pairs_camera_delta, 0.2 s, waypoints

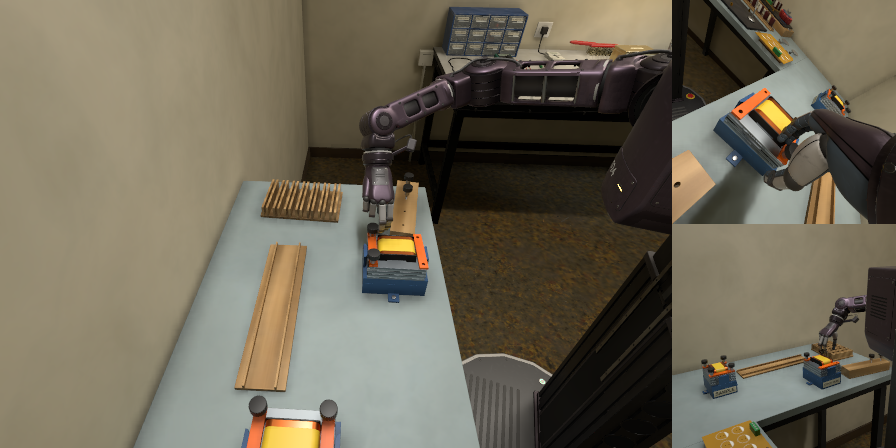R 100 -13 840, -2 75 66, 4 66 -75, 44, tips 13 13 105, 20 65 105, 6 72 107, -8 34 55, -18 33 50. Base. Camera 662, 1 -75 -66

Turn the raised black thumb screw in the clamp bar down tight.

position x=-15 y=+9 z=-8 rotation rx=+0.2 ry=+0.2 rz=+0.0 grip=+1 thumb thumb_x=+0 thumb_y=+0 thumb_z=+0 index index_x=+0 index_y=+0 index_z=+0 middle middle_x=-1 middle_y=+1 middle_z=-1 ring ring_x=+0 ring_y=+0 ring_z=+0 little little_x=+0 little_y=+0 little_z=-1
